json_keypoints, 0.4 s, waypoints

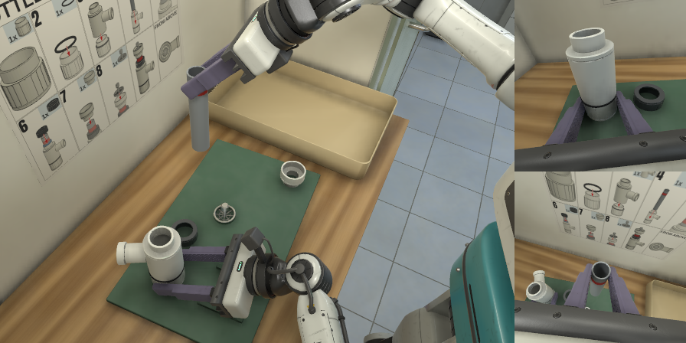R 581 -227 312, 68 -10 -73, -15 -99 0, 30. L 592 -44 30, 90 -6 -42, -7 -100 0, 58. Base. Camera 423 278 711, 7 -65 -75, -98 -18 7
{"right": {"points": [499.7, -214.5, 399.2, 585.0, -201.7, 312.1, 577.5, -251.6, 312.0]}, "left": {"points": [483.9, -36.8, 81.1, 589.9, -82.7, 30.4, 595.0, -5.2, 30.5]}, "base": [0.0, 0.0, 0.000]}

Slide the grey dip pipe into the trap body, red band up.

{"right": {"points": [510.7, -82.6, 397.2, 593.2, -72.7, 310.0, 593.0, -92.7, 309.9]}, "left": {"points": [483.9, -36.7, 81.0, 590.3, -77.8, 30.5, 594.8, -10.0, 30.5]}, "base": [-0.1, 0.1, 0.000]}
